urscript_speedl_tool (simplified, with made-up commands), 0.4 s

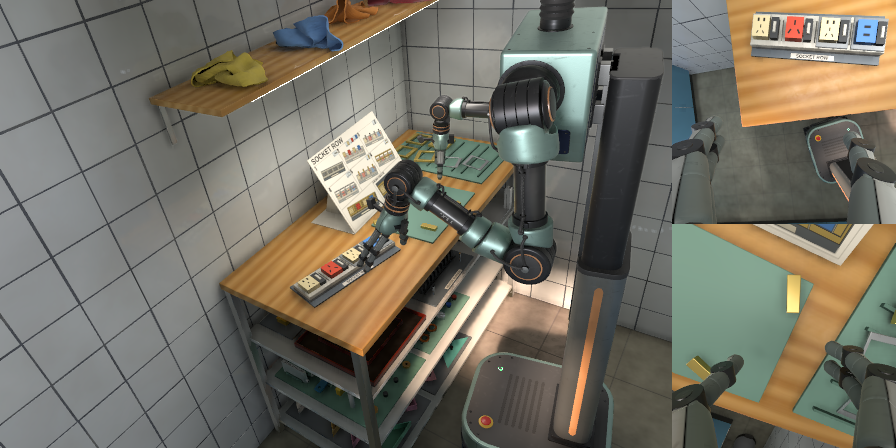R 248 924 1646, -6 100 2, 17 -1 99, 89, tips 0 -54 146, 12 53 147, -12 52 147. L 5 795 1017, -26 96 13, 73 11 68, 126, tips 0 75 145, 12 -74 147, -12 -74 147. Base. Camera 1011, -9 56 82, 99 15 0

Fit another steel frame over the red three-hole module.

right: speedl(in_tool([-0.146, 0.191, -0.006, -0.05, 0.08, 0.44]), a=5)
right: rq_move(73)
right: set_thumb([0.000, 0.000, 0.000])
right: set_index([0.000, 0.000, 0.000])
right: set_middle([0.000, 0.000, 0.000])
left: speedl(in_tool([0.000, 0.001, 0.000, 0.00, 0.00, 0.00]), a=5)
left: rq_move(0)
left: set_thumb([0.000, 0.000, 0.000])
left: set_index([0.000, 0.000, 0.000])
left: set_middle([0.000, 0.000, 0.000])
set_base([0.000, 0.000, 0.000])
